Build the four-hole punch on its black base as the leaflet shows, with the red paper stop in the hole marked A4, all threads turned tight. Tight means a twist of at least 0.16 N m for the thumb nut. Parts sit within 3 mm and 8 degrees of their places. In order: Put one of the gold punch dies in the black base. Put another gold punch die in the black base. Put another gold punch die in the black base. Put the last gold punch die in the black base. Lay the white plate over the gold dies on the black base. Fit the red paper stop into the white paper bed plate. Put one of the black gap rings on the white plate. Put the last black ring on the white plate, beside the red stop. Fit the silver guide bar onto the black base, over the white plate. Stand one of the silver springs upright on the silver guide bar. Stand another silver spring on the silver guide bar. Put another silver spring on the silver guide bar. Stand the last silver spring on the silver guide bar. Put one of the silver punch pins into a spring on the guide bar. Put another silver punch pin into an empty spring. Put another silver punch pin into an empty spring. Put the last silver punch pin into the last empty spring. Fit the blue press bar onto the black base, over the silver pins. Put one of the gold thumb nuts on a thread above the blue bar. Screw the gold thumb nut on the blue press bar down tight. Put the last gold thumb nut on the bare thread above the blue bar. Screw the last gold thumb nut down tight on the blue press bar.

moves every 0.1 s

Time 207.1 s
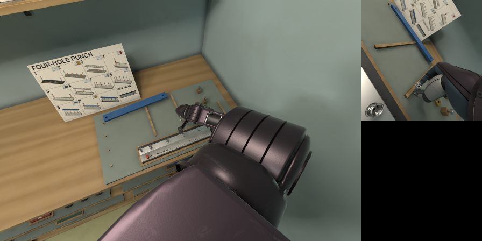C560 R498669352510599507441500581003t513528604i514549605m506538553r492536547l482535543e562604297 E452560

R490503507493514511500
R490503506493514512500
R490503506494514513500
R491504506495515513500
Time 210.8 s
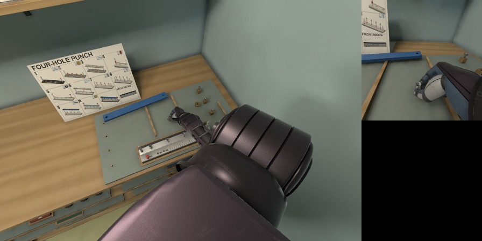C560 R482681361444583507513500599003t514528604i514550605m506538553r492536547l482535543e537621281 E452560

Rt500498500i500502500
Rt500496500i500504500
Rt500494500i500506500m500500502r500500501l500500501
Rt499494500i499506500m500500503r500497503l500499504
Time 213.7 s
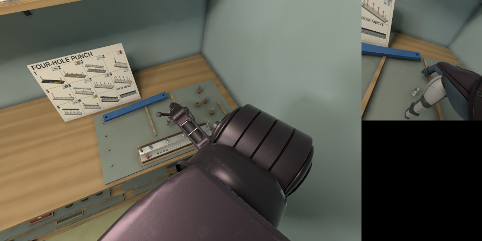C560 R482674361470595504513499599081t512490603i520589604m505590605r492534556l482532550e531622281 E452560

R499499499499498497500t500516501i500488501m500488500
R498499499499495495500t500515501i500487501m500488500
R498498500499494493500t500512500i500489500m500488500
R498499499499494493500t500513500i500489500m500488500
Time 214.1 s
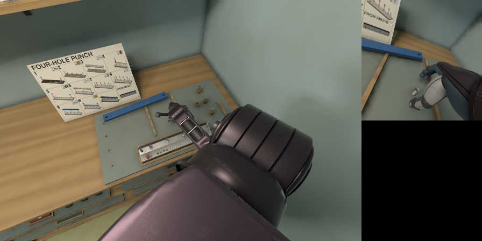C560 R482674361477597502507500600054t513507605i519574606m505575605r492534556l482532550e531622283 E452560

R498498499500494493500t500507500i500490500m500488500
R498498499500493493500t500506500i500490500m500489500
R498498499500493493500t500504500i500495500m500495500
R498498500500494493500i500496500m500496500
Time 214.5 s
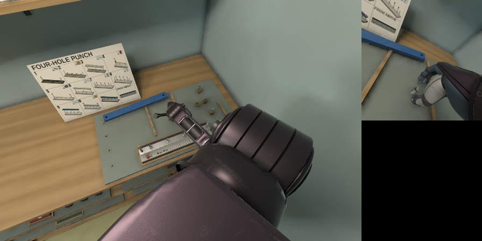C560 R482674361486599500498500600035t512516605i519563606m505563605r492534556l482532550e532621285 E452560

R498498500500494493500t500503499i500497499r500500499
R498499499500494493500t500501500i500498500r499500500
R498499499500493493500r499500500
R498499499500493493500r500500501
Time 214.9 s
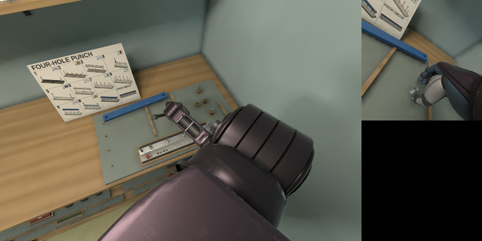C560 R481673361496600499489500599032t513517604i519561606m505561605r491534555l482532550e532620288 E452560

R498498499501493493500
R498498499501494493500
R498498499501494493500
R498499499501494493500r500500499
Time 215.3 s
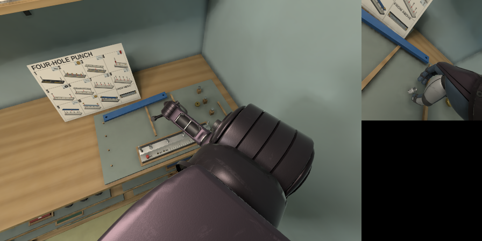C560 R481673361505600501481500598032t513517605i519561606m505561605r492534556l482532550e532620290 E452560

R498499498501493493500
R498499498501494494500
R499498499501496496500
hold
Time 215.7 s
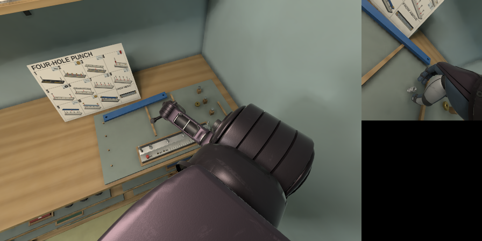C560 R481672360512599503474501597032t513517605i519561606m505561605r492534555l482532550e532619291 E452560

hold
R499500499
hold
R499504499t500512500i501488500m500488500
R500510499t500505499i500497499m500498499
R501514499t500504500i500495500m500496500
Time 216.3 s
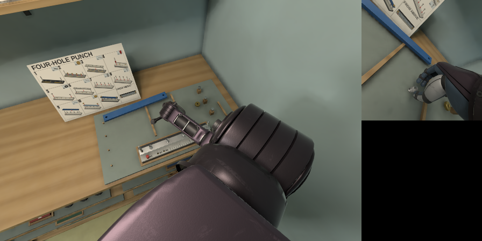C560 R481675360512599503474501597019t513524604i520555605m505556605r492534555l482532550e531619291 E452560

R501513499t500504500i500495500m500495500
R500510499t500503500i500495500m500496500
R499506499t500504500i500495500m500495500
Rt500503499i500497499m500498499
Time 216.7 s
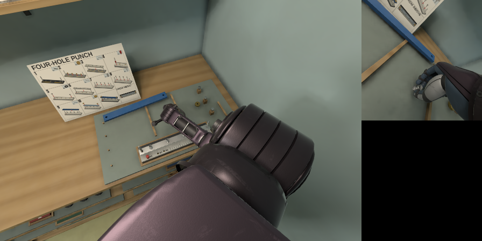C560 R481679360512599503474501597012t513527604i520550606m505551605r492534555l482532550e530620291 E452560

Rt501507498i499495499m500496499r500500499l500501499
Rt500502499i500499499m500499499r500501500l500501500
Rt500506499i499496499m500497499r500500499l500500499
Rt501510497i499494498m500495498r500500497l500500498
